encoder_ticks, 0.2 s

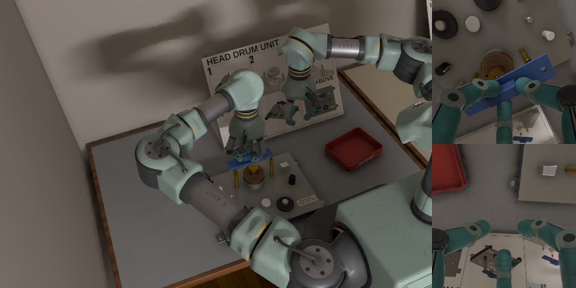R joints 98 14 -88 77 -123 118 143, 552 -45 158, -1 0 -100, 49 87 -1, 36, tips 0 -26 146, 22 13 147, -22 13 147. L joints 102 33 -93 103 136 -111 13, 487 139 149, 1 0 -100, 4 100 0, 17, tips 0 23 146, 12 -7 146, -12 -6 146. Torso joints 268. Base. Camera -284 462 1066, 66 -20 -72, -38 -92 -9
3165,2210,1048,2926,649,3393,3674,36,0,-26,146,22,13,147,-22,13,147,3205,2422,991,3219,3592,786,2199,17,0,23,146,12,-7,146,-12,-6,146,268,0,0,2048

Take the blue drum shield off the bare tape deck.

3149,2124,1064,2927,634,3388,3758,36,0,-26,146,23,13,147,-23,13,147,3192,2510,1013,3199,3606,735,2122,2,0,4,137,-14,8,127,13,7,129,269,0,0,2048
